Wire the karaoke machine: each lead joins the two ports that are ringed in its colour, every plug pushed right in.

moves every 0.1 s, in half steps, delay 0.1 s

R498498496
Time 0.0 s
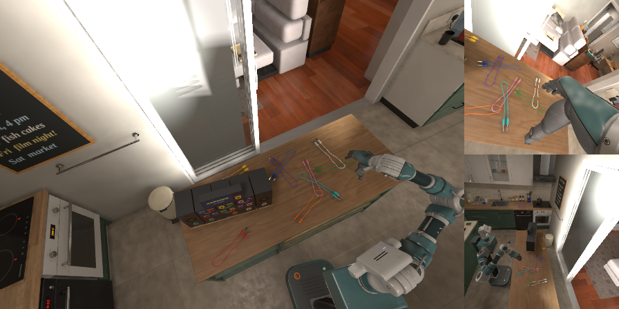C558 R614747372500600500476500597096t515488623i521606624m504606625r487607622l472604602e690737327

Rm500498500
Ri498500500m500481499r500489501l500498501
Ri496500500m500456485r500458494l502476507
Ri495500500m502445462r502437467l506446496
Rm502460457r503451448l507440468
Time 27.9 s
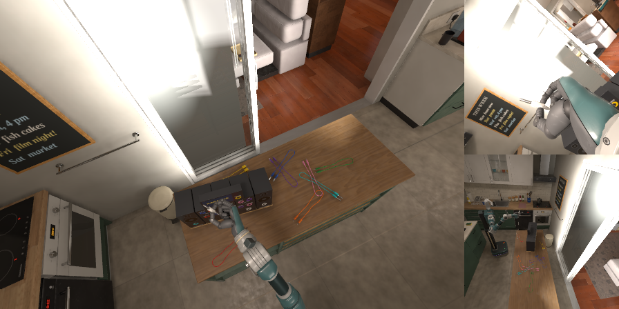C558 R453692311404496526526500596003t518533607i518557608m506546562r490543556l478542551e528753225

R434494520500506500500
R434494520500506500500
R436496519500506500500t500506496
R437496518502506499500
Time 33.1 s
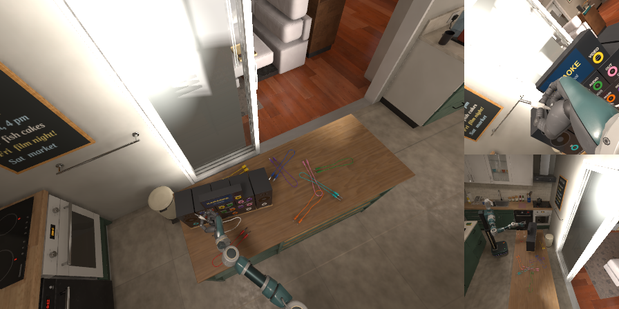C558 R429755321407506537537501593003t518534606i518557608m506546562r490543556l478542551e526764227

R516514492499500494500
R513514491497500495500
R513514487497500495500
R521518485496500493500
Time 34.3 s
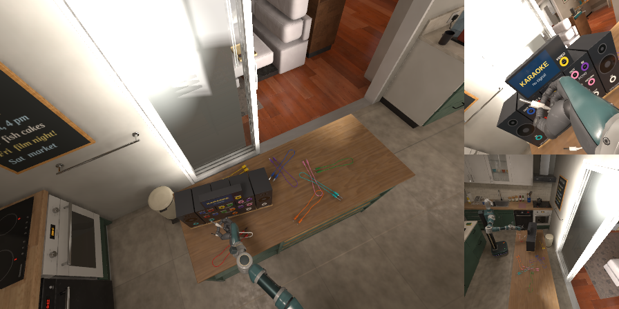C558 R448772315412529538541503591003t518534606i518557608m506546562r490543556l478542551e535747215

R576558500481526480500t501507496i502492495
R573558503480530483500t501509495i502490494
R576558504480532483500t501511495i502489493
R576558504480532483500t501512494i503488492
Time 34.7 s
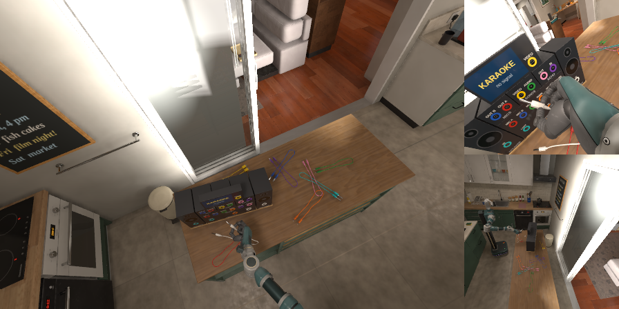C558 R465785315426545549558508581002t518534606i518557608m506546562r490543556l478542551e537740211

R577556506482532482500t501513493i503486491
R575556507482532482500t501514493
R574556510480532483500t501513493i503487492
R572558511480532483500t501512494i502488493
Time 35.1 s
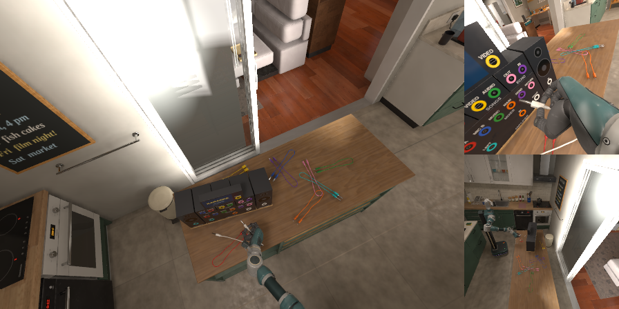C558 R481798317444561557576510565002t518534606i519557608m506546562r490543556l478542551e536738212

R570560519482532482500t501510495i502489494
R564566528483532484500t501506497i500493496
R557572543483530484500
R553576552484528486500t502507496i502492495
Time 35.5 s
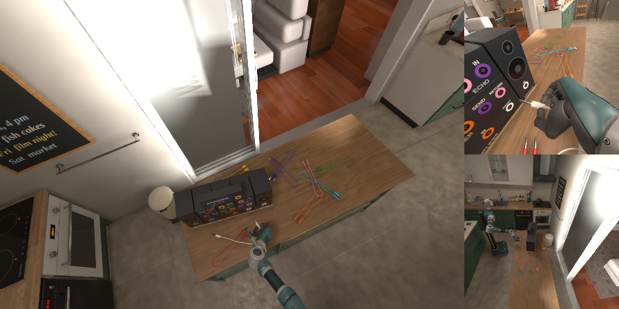C558 R496811323465573558589507545002t517534606i518557608m506546562r490543556l478542551e534744217

R550572555484526486500t502509495i502490494
R546562555487526487500t501511495i502489494e454636541
R533544553492520488500t501512493i502487492
R531540547493518490500t502514492i503486491
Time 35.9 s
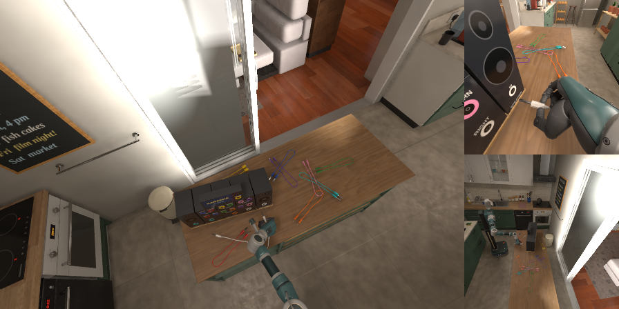C558 R505824335481581555595503530002t518534606i520557608m506546562r490543556l478542551e527763226

R514526538
R496502524501504497500
R495494512t502513493i503486492
Rt501509496i502490495
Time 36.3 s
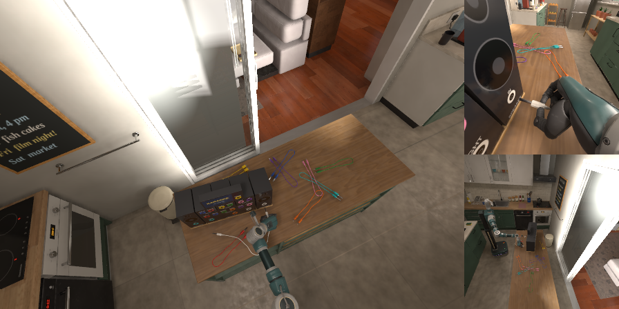C558 R509829342487584553597500523002t518534606i518557608m506546562r490543556l478542551e518779231

Rt501506497i502493496
hold
Ri501493496
hold
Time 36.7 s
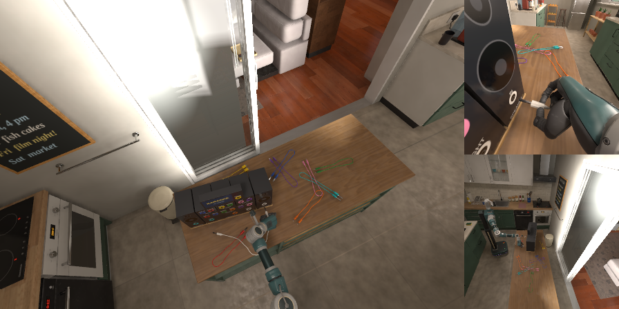C558 R509829343488584553597500523002t518534606i520557608m506546562r490543556l478542551e517780232

hold
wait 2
R500498496
R504500494
R504502494
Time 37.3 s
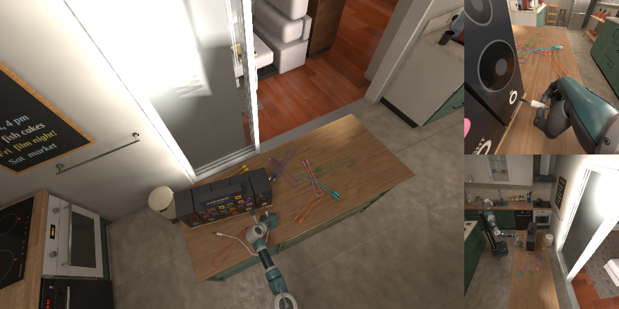C558 R509829343488583554597500523002t518534606i518557608m506546562r490543556l478542551e517780232

R502500495
hold
hold
R501504506496498500500
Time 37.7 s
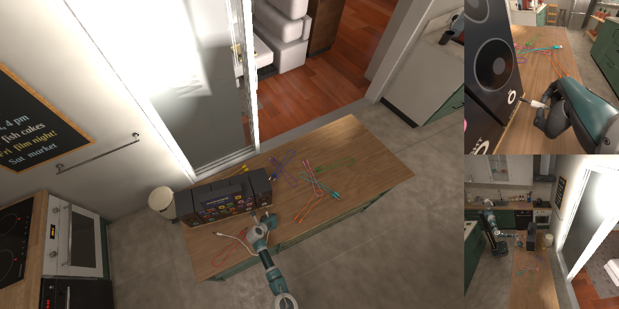C558 R509830342488583554597500523002t518534606i518557608m506546562r490543556l478542551e517780231

R501510515493496499500
R500510513493498499500
hold
hold
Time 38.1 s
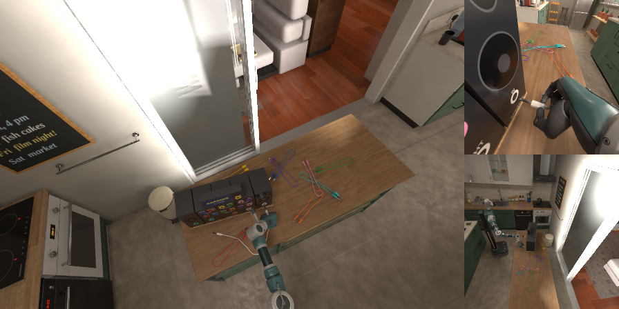C558 R509832345487586550597501524002t518534606i518557608m506546562r490543556l478542551e513782234

hold
hold
hold
R497494499
R496492500
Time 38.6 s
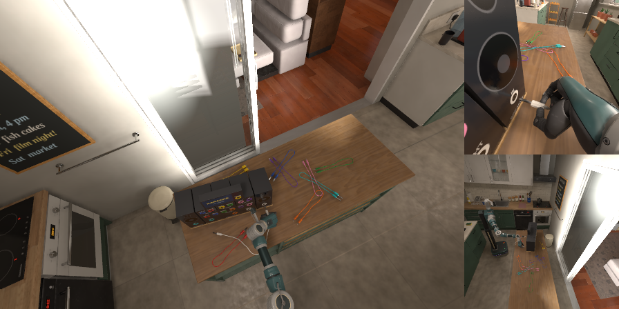C558 R509832345487586550597500524002t518534606i518557608m506546562r490543556l478542551e513782234

R497492499
hold
hold
hold
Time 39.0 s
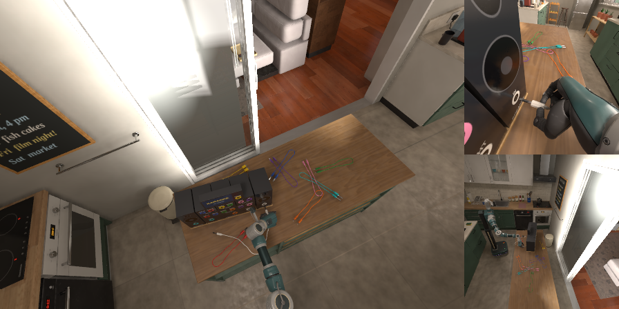C558 R509831345487586550597500524002t518534606i518557608m506546562r490543556l478542551e513782234

R499500498
R500502500503498501500
R499502503
R500500504
R496498506500500500500
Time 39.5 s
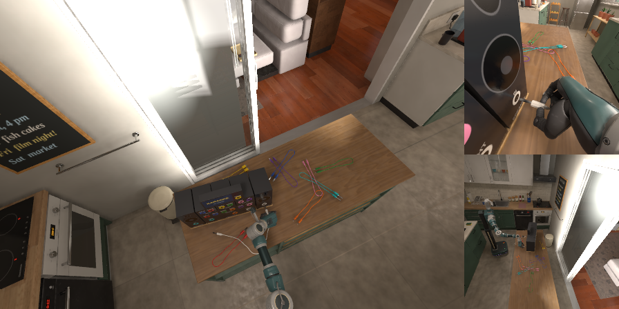C558 R509831346487585551597500525002t518534606i518557608m506546562r490543556l478542551e513782234

R496498504
R497496504
R497496504
R498498505
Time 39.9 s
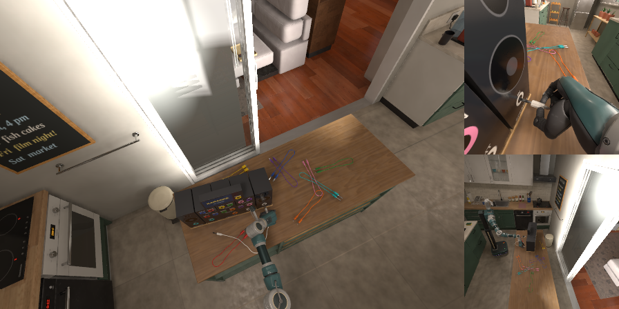C558 R508831348486585550597501525002t518534606i518557608m506546562r490543556l478542551e510783235

R498498505
R498498505
R497498504e486494512
R496498504e486492512
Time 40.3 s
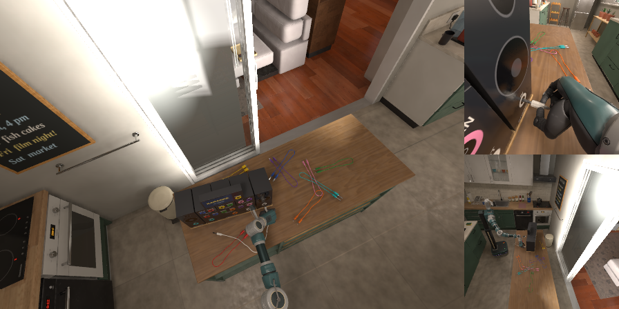C558 R508831350487585550597500525002t518534606i518557608m506546562r490543556l478542551e508784237

R496496506e484494513
R496498506t501507497i502491495e483498511
R500498496t501508496i502490494e496502502
R499498494t501509496i502489494
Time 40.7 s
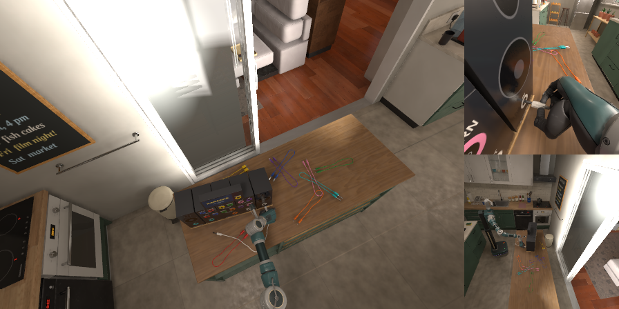C558 R508831351487585551597500525002t517534606i519557608m506546562r490543556l478542551e506782238

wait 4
Rt501508496i502491495
Rt501510495i502489493
R497498499
R496498502t501511495i502488493
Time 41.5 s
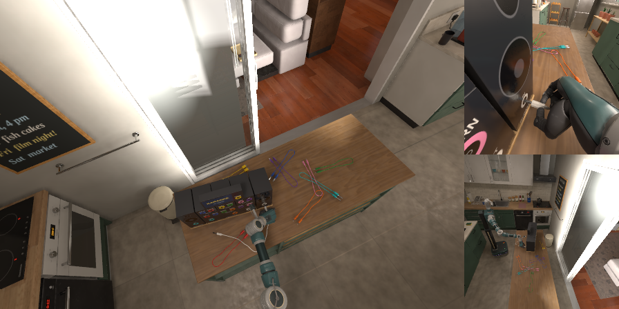C558 R508831351487585551597500525002t518534606i518557608m506546562r490543556l478542551e507782238

R496496504
R494496505500502500500t502513493i501486491e481496512
R492496506t502516491i495483487e482492513
R495498507t504518489i497481485e481494512
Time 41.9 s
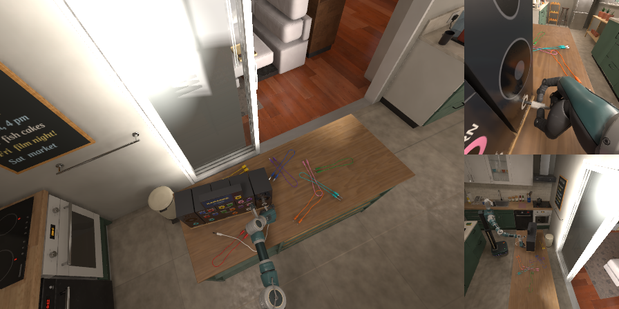C558 R508831352487585551597501524003t516534606i525557609m506546562r490543556l478542551e505782239

R496500506500500500500t505520488i503479484e481496512
R495500507t506522487i505478483e479496513
R495498507500502500500t506523486i505477482e479496511
R496498509e477498512
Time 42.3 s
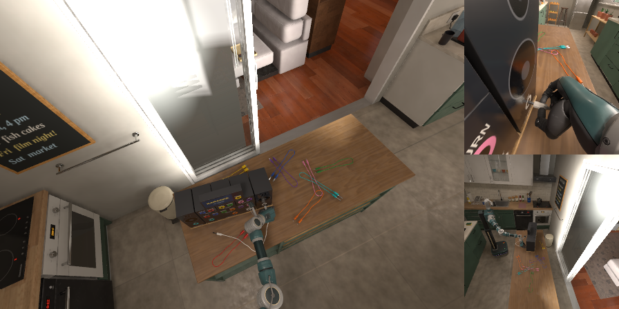C558 R507831353488586550597500523002t515535606i519557608m506546562r490543556l478542551e503781241

R494498510e477496512
R495498512e477496512
R494498514503502501500e472496516
R493500513
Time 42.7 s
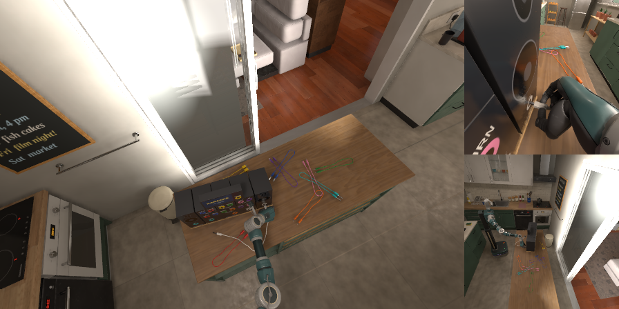C558 R507831354488586550597500522002t515535606i518557608m506546562r490543556l478542551e501780242

R494500514500502500500t505523485i505477483
R494498510
hold
hold
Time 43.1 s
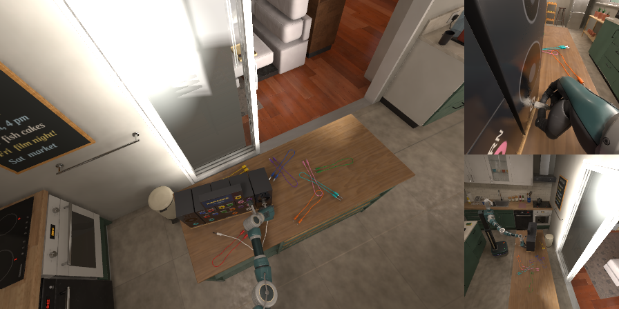C558 R507831356489586550598500521002t516535606i518557608m506546562r490543556l478542551e497779244

hold
R495500503503500501500
R496500504505500502500
R496498504505498502500
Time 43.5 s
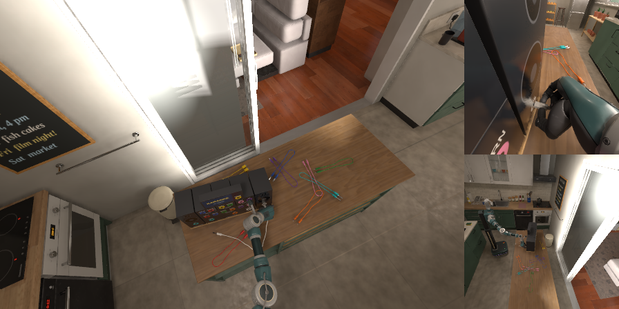C558 R506831356489585551598500520002t516535606i519557608m506546562r490543556l478542551e497779244

R496498504508498503500
R494498505
R495498507505500502500
R494498510
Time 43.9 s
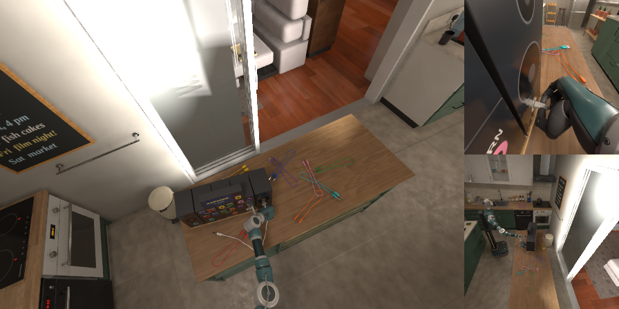C558 R506831356488583554598500521002t515535606i519557608m506546562r490543556l478542551e499780243

hold
hold
Rt505522486i505478483
R496498500t502511494i502488493
R496500497t500499500i500499500
